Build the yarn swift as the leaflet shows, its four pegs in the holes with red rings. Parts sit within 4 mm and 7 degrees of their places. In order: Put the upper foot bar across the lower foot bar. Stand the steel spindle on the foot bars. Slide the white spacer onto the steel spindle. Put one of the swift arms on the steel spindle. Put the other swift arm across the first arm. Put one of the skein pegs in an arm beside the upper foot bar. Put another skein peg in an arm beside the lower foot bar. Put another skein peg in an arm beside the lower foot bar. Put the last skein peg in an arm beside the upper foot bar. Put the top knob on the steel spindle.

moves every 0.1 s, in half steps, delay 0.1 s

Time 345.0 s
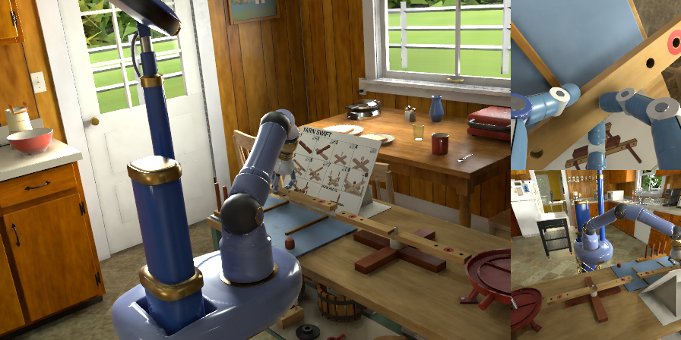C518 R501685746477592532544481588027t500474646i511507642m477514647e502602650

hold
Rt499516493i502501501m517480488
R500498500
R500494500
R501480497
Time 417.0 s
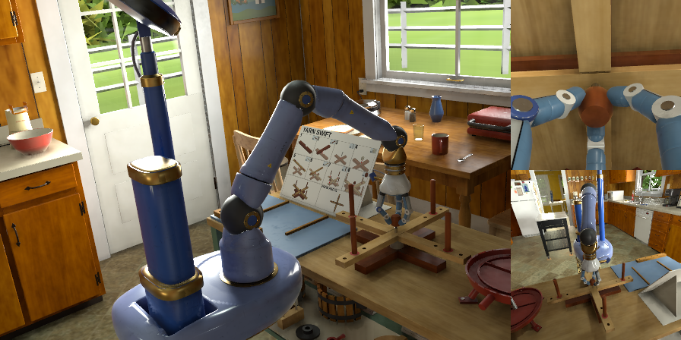C518 R584677627499600500600501506024t500480646i518510645m482510645e518573605

R500512500501500502500
R499510498
R500510500
R500510500i478484486m522484486
R500510500
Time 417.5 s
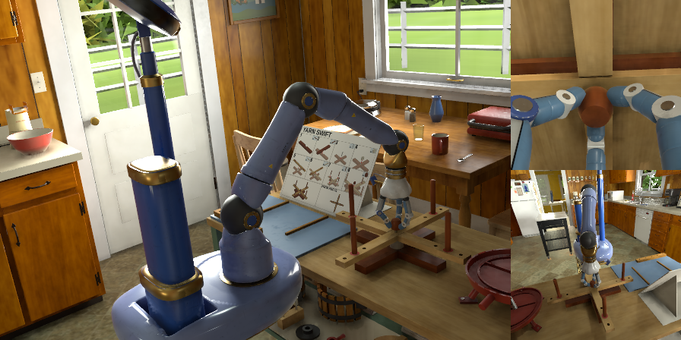C518 R584680627498600500600502506024t500480646i518510645m482510645e520575606

R500510500
R501510502
hold
R500502500
hold
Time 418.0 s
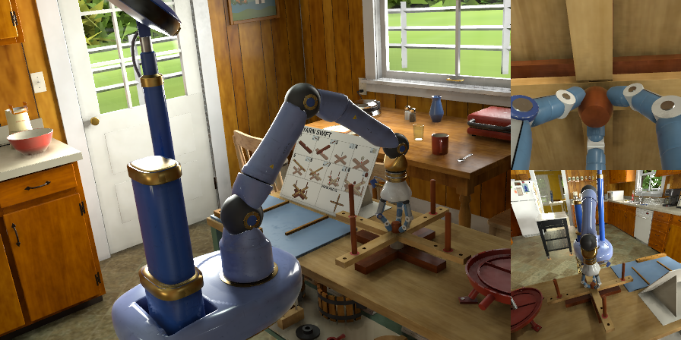C518 R584682627498600500600502506024t500480646i518510645m482510645e521576606

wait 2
Rt500516492i483488490m517487490
Rt500506498i494496498m506495498
Rt500499500i501500500m499500500
Rt500499500i501500500m499501500
Rt500499499i501501499m499501499
Rt500498499i502501499m499501499
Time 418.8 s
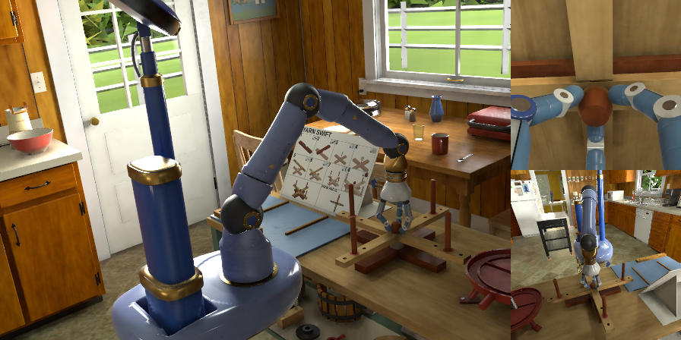C518 R584682627498600500600502506029t500478647i520511646m480511646e521576606

Rt500496500i503502500m497502500
hold
Rt500497500
Rt500498500m498501500
Ri502501501m498501501
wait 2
R500486500t500495500i504502500m496502500
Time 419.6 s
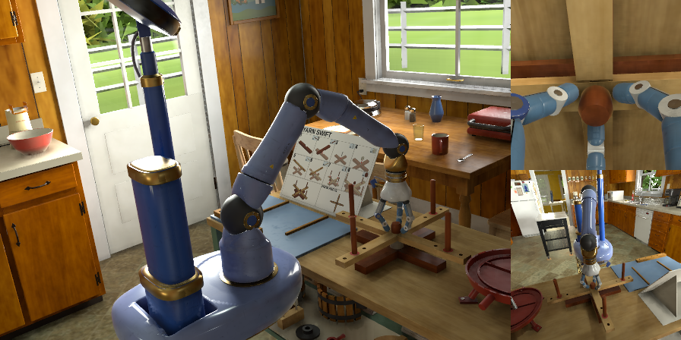C518 R584682627498600500600502506038t500473646i523514646m476514646e521576606

R500468500i504502500
R500444500
R498426501t500498500i503502500m498501500
R495412498t500493500i506504500m494504500
R490406494t500492500i507504500m493504500
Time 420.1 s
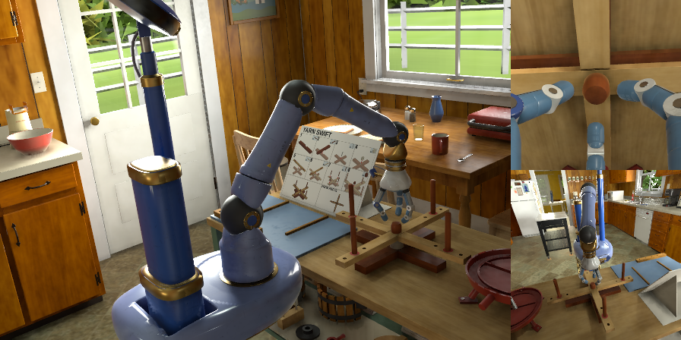C518 R584671627498600500600502506048t500468646i528516647m472516647e517572604

R475410486
R456420480
R444436475
R441454474
R453470480
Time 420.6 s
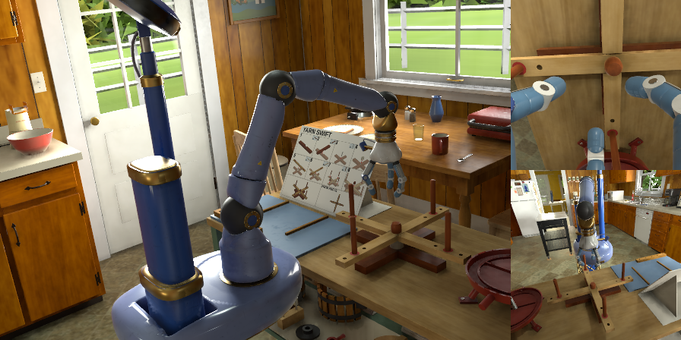C518 R576649623499600500600501506063t500460646i534520647m466520647e503564597

R468482487
R486492494
hold
hold
hold
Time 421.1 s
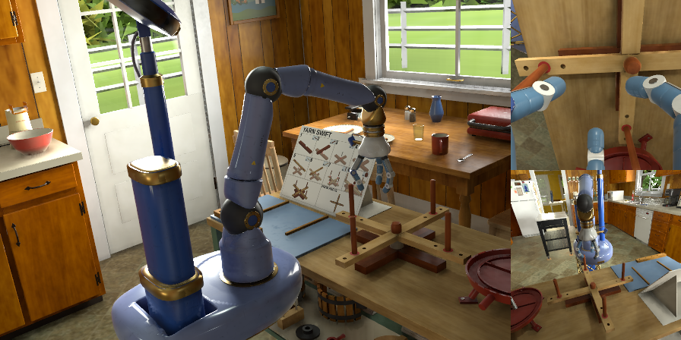C518 R568645620498600499600502506063t500460646i534520647m466520647e496560593

hold
hold
hold
hold
hold
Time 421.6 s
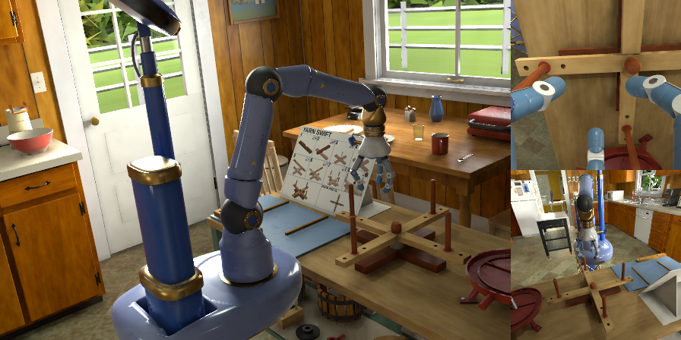C518 R568645620498600499600502506063t500460646i534520647m466520647e496561593

hold
hold
hold
hold
hold
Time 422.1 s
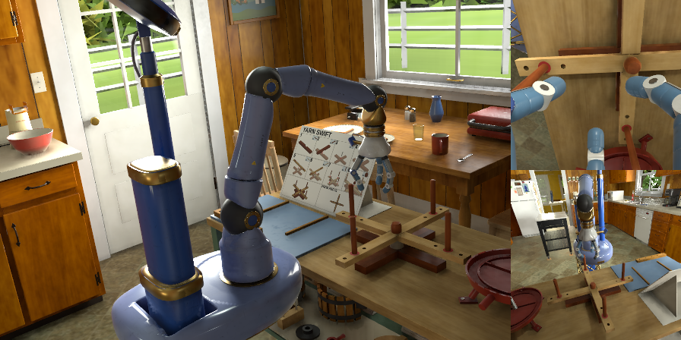C518 R568645620498600499600502506063t500460646i534520647m466520647e496561593

done
